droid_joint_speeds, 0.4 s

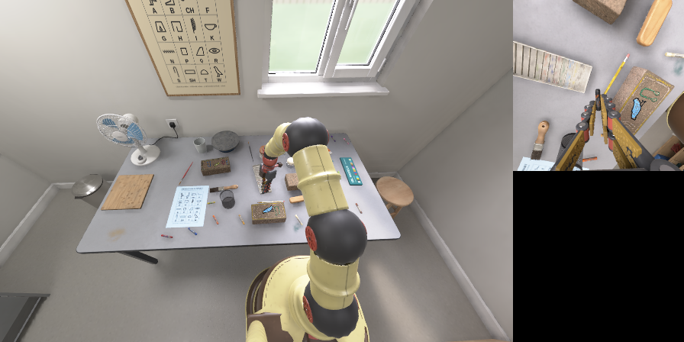R joints -8 32 30 83 10 44 -121, 581 113 102, -19 10 -98, -85 -52 11, 9. Torso joints 249. Base. Head -3 53. Camera 54 189 992, 60 -3 -80, -5 -100 0

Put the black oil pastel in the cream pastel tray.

[-0.06, 0.24, -0.02, -0.24, -0.32, -0.31, 0.99, 1.00, 0.000, 0.000, 0.000, 0.000, 0.00, 0.00]
